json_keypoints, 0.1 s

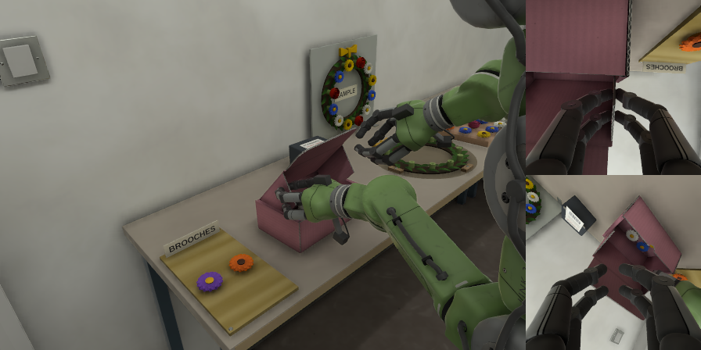R 413 -69 204, 84 9 -54, -44 69 -57, 15, tips 18 -16 146, 18 16 146, -18 16 147, -18 -16 146. L 497 88 112, 95 1 -32, -1 100 -2, 0, tips 19 7 146, 18 -7 146, -18 -7 146, -18 7 146. Base. Camera -17 548 516, 71 -55 -45, -64 -76 -8
{"right": {"points": [313.2, -79.7, 269.2, 421.3, -81.5, 214.4, 405.6, -57.0, 194.0], "thumb": [18.4, -15.9, 146.4], "index": [18.4, 15.6, 146.1], "middle": [-18.4, 15.7, 146.6], "ring": [-18.4, -15.8, 146.3]}, "left": {"points": [383.4, 87.2, 150.4, 497.1, 98.1, 112.1, 497.4, 78.1, 112.5], "thumb": [18.9, 7.4, 146.0], "index": [18.4, -6.5, 145.9], "middle": [-18.4, -7.2, 146.4], "ring": [-18.4, 6.7, 146.3]}, "base": [0.0, 0.0, 0.000]}

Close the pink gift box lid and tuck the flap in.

{"right": {"points": [328.8, -55.7, 305.7, 431.3, -54.2, 240.8, 408.9, -41.1, 215.7], "index": [18.4, 15.7, 146.0], "middle": [-18.4, 15.3, 146.6], "ring": [-18.4, -16.5, 146.4]}, "left": {"points": [383.6, 87.4, 150.1, 497.4, 98.2, 112.0, 497.6, 78.2, 112.4], "thumb": [18.9, -1.8, 141.5], "index": [18.4, 4.7, 140.7], "middle": [-18.4, 7.9, 139.1], "ring": [-18.4, -8.3, 138.9]}}
